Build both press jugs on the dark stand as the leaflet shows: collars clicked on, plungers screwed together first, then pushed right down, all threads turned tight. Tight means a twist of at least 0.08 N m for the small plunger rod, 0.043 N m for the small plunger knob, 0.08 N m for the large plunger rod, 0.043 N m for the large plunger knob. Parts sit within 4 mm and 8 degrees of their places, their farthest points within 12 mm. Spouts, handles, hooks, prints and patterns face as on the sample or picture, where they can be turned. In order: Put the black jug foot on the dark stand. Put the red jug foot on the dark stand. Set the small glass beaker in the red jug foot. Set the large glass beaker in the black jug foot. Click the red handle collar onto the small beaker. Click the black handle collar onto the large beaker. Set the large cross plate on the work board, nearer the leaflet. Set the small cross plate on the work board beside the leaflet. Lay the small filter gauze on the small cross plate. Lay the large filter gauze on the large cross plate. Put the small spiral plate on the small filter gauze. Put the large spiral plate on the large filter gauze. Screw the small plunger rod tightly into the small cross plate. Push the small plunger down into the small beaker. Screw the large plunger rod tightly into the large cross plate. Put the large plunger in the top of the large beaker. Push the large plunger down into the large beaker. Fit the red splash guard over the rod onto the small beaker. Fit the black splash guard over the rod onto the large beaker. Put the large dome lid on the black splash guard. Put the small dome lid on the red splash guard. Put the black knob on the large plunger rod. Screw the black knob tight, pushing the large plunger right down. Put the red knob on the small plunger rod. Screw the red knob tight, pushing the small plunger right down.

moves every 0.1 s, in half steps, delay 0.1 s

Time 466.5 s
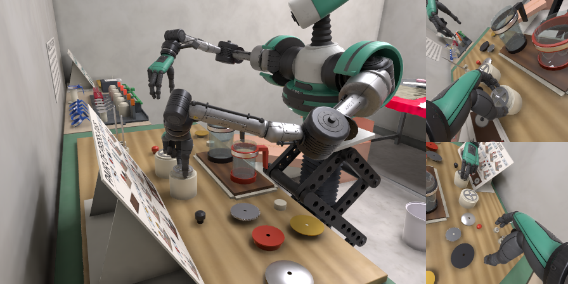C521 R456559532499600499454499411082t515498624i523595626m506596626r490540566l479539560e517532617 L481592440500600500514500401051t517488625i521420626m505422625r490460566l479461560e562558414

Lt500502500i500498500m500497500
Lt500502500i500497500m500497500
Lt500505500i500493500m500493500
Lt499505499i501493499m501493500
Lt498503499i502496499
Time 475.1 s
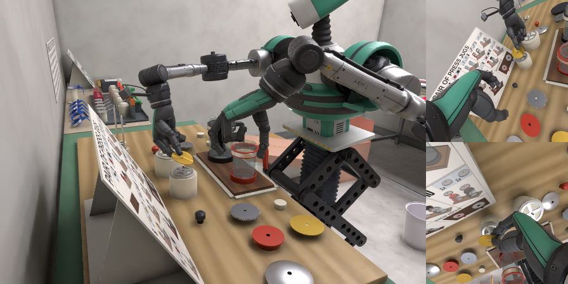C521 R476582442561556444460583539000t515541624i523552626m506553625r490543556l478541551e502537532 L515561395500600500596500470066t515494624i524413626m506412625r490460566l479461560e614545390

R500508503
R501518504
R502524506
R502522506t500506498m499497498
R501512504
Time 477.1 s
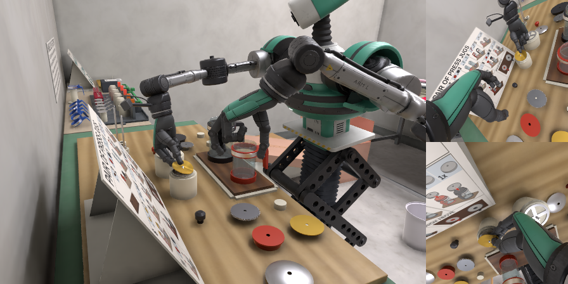C521 R477589443561556444460583539000t515541624i523552625m506552625r490543556l478541551e502541534 L515561395500600500596500470066t515494624i524413626m506412625r490460566l479461560e614545390

R504492499t500498500i500502500m500502500
R503494500t500498500i500503500m500502500
Rt500498500i500503500m500503500
R497498505t500495500i500507500m500505500r500498504l500500502e497492505
R491500511m500505500l500499503
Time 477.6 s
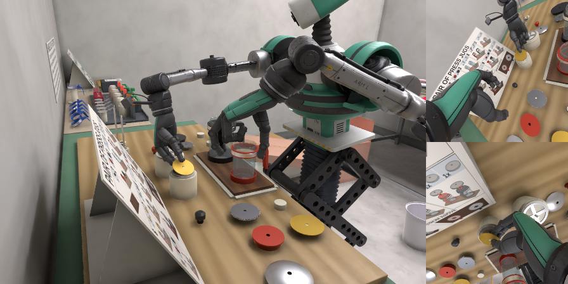C521 R477587443561556444460583539003t514537624i523556626m506556625r490543556l478541551e502540534 L515561394500600500596500470066t515494624i524413626m506412625r490460566l479461560e614545390

R487500516i500504500r500498507l501498506
R489500517r500500504l500499503
R490498516t501499500r500500504
R492498515m501500500r500500502l500500502
R495500509r500500502
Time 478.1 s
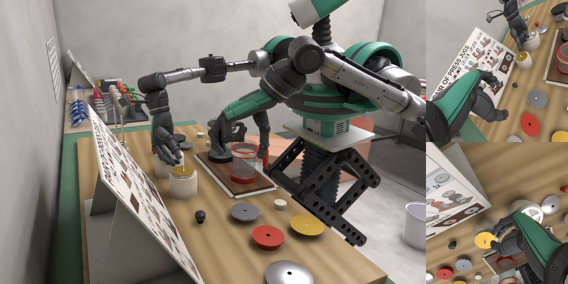C521 R474587447561556444460583539012t515533624i523561626m506560625r490541563l478540556e500540536 L515561395500600500596500470066t515494624i524413626m506412625r490460566l479461560e614545390

R497500503r500500502
Rl500500502
Rr500499501
Rr500499501l501500501
hold
R501490502l501499501 L507504502500502497500t500493500i500505500m500506500
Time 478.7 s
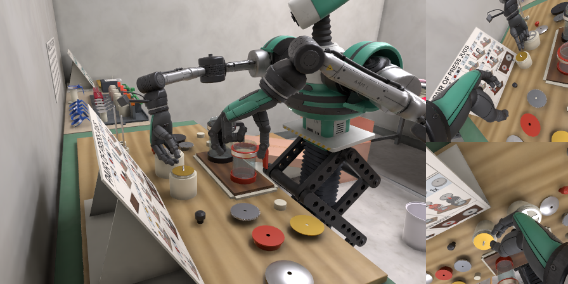C521 R473587448561556444460583539012t515533624i523561626m507560625r490540566l479540559e500540537 L515561394500600500596500470066t515494624i524413626m506412625r490460566l479461560e614545390

R501474502 L515514506496506493500t500488500i500511500m500511500
R498458507501496504500 L527530511494514487500t500487500i500511500m500512500
R495450522504486507500 L541548515490524479500t500489500i500512500m500512500
R490454545506470513500 L558562519487530472500t500491500i500512500m500512500
R484466568510454521500 L567572524483536467500t499491500i500506500m500505500
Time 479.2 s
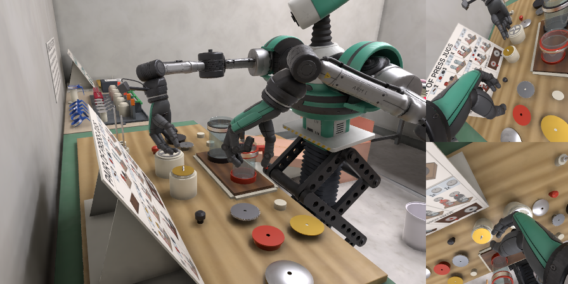C521 R473578451563559449454581537012t515533624i523561626m507560625r490540566l479539560e499536538 L522569397512599494590487458037t516479624i524427626m506427625r490460566l479461560e616545390

R480472582513444525500e489466540 L571578526479538465500t499498500i500506500m500505500
R479474588515442527500e489464549 L573580528477540467500t500498500m500503500
R482474588512442529500 L571576526477538470500t500498499i500503499m500502499
R485476588510440531500 L565570524478534474500t501486497i499507498m500506498r500500498l500500498
R483474589504440530500 L551554520482526481500t500500501i500501500m500501500r500500499l500500499
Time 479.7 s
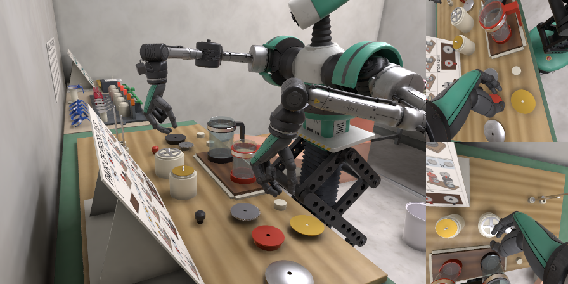C521 R468572475561579489422562513012t515533624i523561626m507560625r490540566l479539560e496528551 L542590403533588467563453437023t515473624i524435625m506434625r490460566l479461560e621545390

R483476589500440531500 L536538515487518487500t501494499i500504499m500504499r500500499l500500499
R485476591496440529500 L520522509491510492500t500505501i501496501m500498501r500500501l501500501
R488476591493440529500e515492615 Lm500498501
R488476591487440529500 L501502502
R487476594482440525500 Li500499500
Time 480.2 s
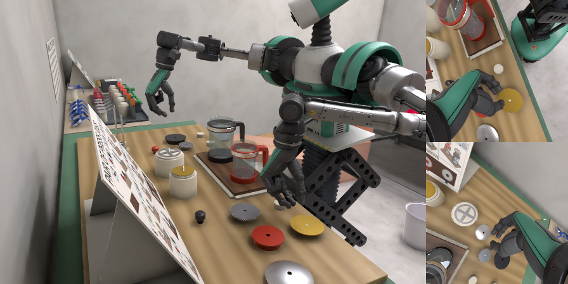C521 R463566500533593514414536465012t515533624i523561626m507560625r490540566l479539560e497525578 L549597405536582455550443436020t515470624i524435625m506435625r490460566l479461560e623545391

R486478595480442522500
R484478597478442521500
R486480592478446521500
R487482581480452517500
R489486564485462513500
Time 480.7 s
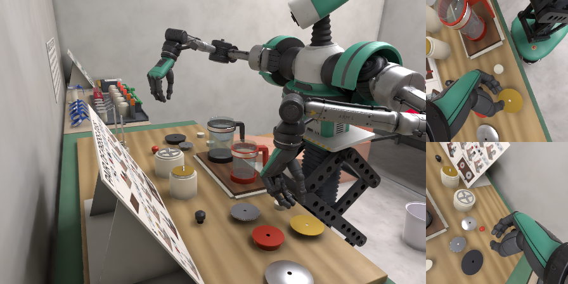C521 R458561524506600506439508421012t515533624i523561626m507560625r490540566l479539560e510530609 L549597405536582455551443435021t515471624i524435625m506435625r490460566l479461560e623545391

R492490543489472509500
R495496525494484505500
R498498510
hold
hold
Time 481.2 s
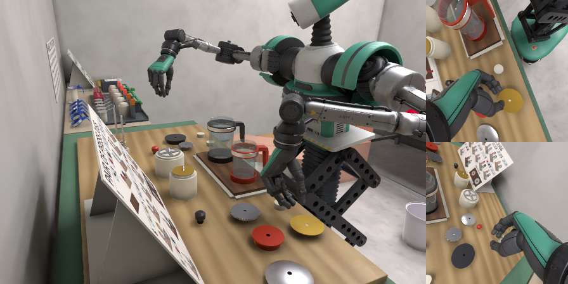C521 R456559532500600499454499411012t515533624i523561626m507560625r490540566l479539560e517532617 L549597405536582455551443436021t515471624i524435625m506435625r490460566l479461560e623545391

L500516500
L500532500
L502540499
L502538499
L505530496
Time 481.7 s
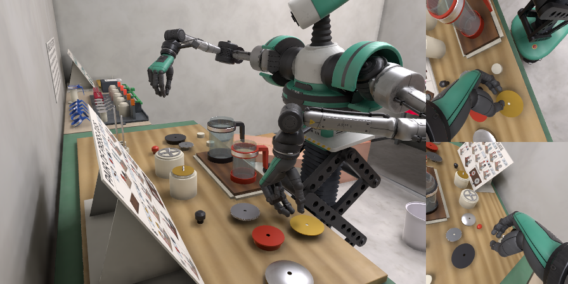C521 R456559532500600499454499411012t515533624i523561626m507560625r490540566l479539560e517532617 L549603405536582455551443436021t515471624i524435625m506435625r490460566l479461560e623546391

L508520491
L510510487
L510502487
L508500491
hold
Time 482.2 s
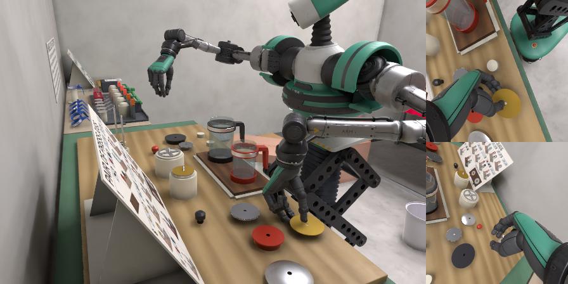C521 R456559532500600499454499411012t515533624i523561626m507560625r490540566l479539560e517532617 L551607402535582455551443435021t515471624i524435625m506435625r490460566l479461560e625545391

hold
Lm500499500
Lt500498500i500502500m500503500
L500500500t500496500i500504500m500505500
L497500503i500504500
L495500507t500497500i500505500m500505500
L495500507t500497500i500505500m500505500
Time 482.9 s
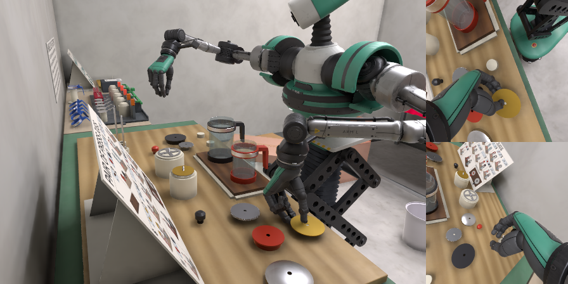C521 R456559532500600499454499411012t515533624i523561626m507560625r490540566l479539560e517532617 L551607402536582455551443435015t515468624i524438625m506439625r490460566l479461560e625545391

L497500505i500505500m500505500
L497498505t500497501i500505500m500505500
Lt500497501i500505500m500505500
Lt500496500i500505500m500505500
L500500500t500497499i499501499m500501499
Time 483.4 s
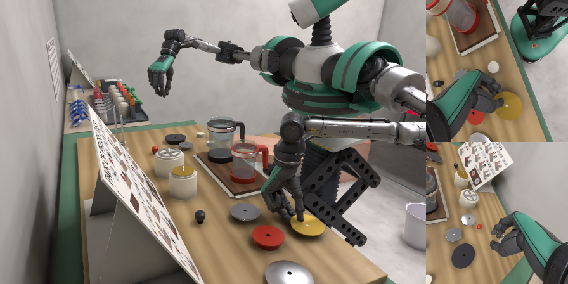C521 R456559532500600499454499411012t515533624i523561626m507560625r490540566l479539560e517532617 L550607404536582455551443435005t515465625i524445626m506446626r490460566l479461560e624546391

Lt500493497i499502498m500502498r500500498l500500498
Lt501491497i499502499r500500497
Ll501500497
Li499504499m500503499r500500497
Lr500500497l501500497
